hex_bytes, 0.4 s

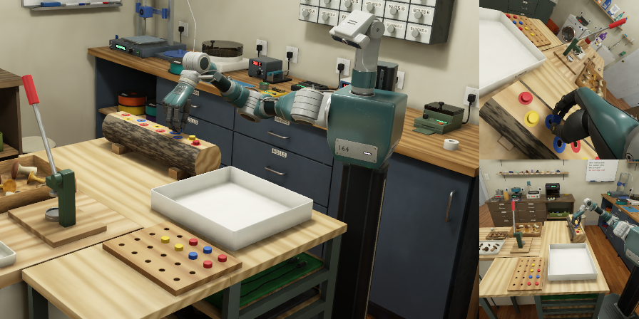R -158 646 2046, 1 100 1, -55 1 -84, 14, tips 16 32 124, 24 61 125, 6 62 125, -10 42 58, -22 41 52. Base. Camera 800, 2 34 94, 100 -6 0

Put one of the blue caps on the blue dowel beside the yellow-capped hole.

7FC804840800800800FFF800800800800800800800800800800800800800800800800800800
